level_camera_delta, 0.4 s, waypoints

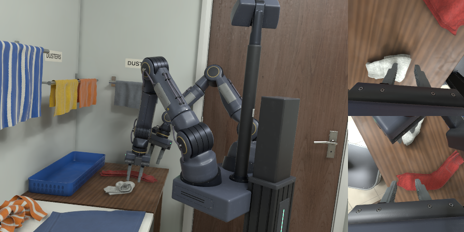R -68 440 1568, -27 95 -18, -89 -17 42, 44. L -147 500 1444, -13 99 -2, 98 13 16, 40. Base. Camera 552, 1 13 99, 100 -8 0

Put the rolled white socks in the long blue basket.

R500500500 L499525500499497503502 B500500500
